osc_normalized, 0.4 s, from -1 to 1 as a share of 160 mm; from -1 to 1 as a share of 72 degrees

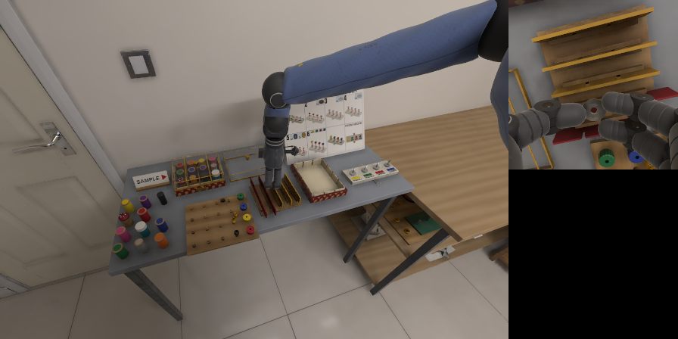R 690 -18 73, 0 1 -100, -100 -10 0, 13, tips 0 -19 159, 15 17 160, -15 16 160. Base. Head 4 43. Camera 140 2 654, 72 6 -69, 7 -100 0

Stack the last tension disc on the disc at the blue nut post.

[0.197, -0.554, -0.002, -0.006, 0.002, -0.064, 1.00, 0.000, 0.000, 0.000, 0.000, -0.007, -0.002, 0.000, 0.000, 0.000, 0.000, 0.000, 0.000, 0.000, 0.000]
